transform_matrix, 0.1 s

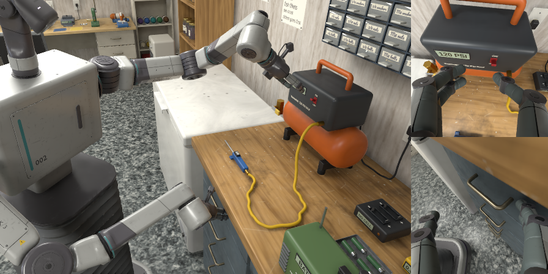R 460 251 86, -19 76 -62, 98 11 -16, 126, tips 0 -75 145, 12 67 150, -12 74 147. L 647 507 496, 50 56 -66, 75 -66 0, 43, tips 0 30 145, 12 -30 146, -12 -29 147. Camera 816 -477 895, -38 75 -53, 89 45 0
right matrix: 0.054 0.980 -0.190 0.460 0.639 0.112 0.761 0.251 0.767 -0.162 -0.620 0.086; gripper: 0.126; thumb: 0.000 -0.075 0.145; index: 0.012 0.067 0.150; middle: -0.012 0.074 0.147
left matrix: 0.440 0.747 0.497 0.647 0.491 -0.664 0.563 0.507 0.751 -0.004 -0.660 0.496; gripper: 0.043; thumb: 0.000 0.030 0.145; index: 0.012 -0.030 0.146; middle: -0.012 -0.029 0.147

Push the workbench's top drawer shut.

right matrix: 0.042 0.978 -0.203 0.459 0.637 0.130 0.760 0.252 0.770 -0.161 -0.618 0.086; thumb: 0.000 -0.075 0.146; index: 0.012 0.099 0.132
left matrix: 0.441 0.747 0.497 0.651 0.492 -0.665 0.562 0.511 0.750 -0.003 -0.661 0.493
